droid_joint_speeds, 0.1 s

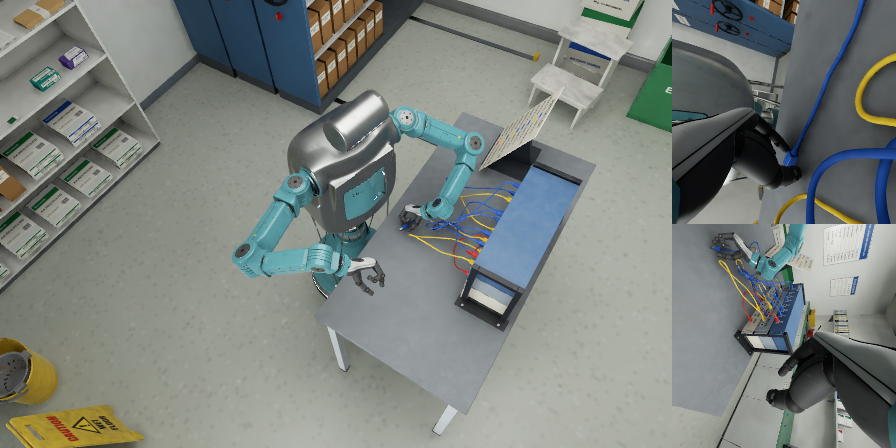R joints 100 70 -63 108 108 -64 -63, 515 -270 1190, 65 0 -76, 1 100 1, 14, tips 15 26 124, 15 68 126, 6 44 74. L joints 60 46 -87 114 103 -74 -133, 256 109 814, -1 -50 -87, 100 -4 1, 15, tips 15 -26 124, 15 -67 125, 6 -44 75. Torso joints 300. Base. Camera 969 -637 2526, -45 26 -85, 62 78 -9

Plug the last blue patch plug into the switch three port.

[0.00, 0.00, 0.00, 0.00, 0.00, 0.00, 0.00, 0.85, 0.000, 0.000, 0.000, 0.000, 0.000, 0.000, 0.000, 0.000, 0.000, 0.00, 0.00, 0.00, 0.00, 0.00, 0.00, 0.00, 0.90, 0.000, -0.020, 0.000, 0.000, 0.020, 0.000, 0.000, 0.000, 0.000, 0.000, 0.000, 0.000, 0.00]
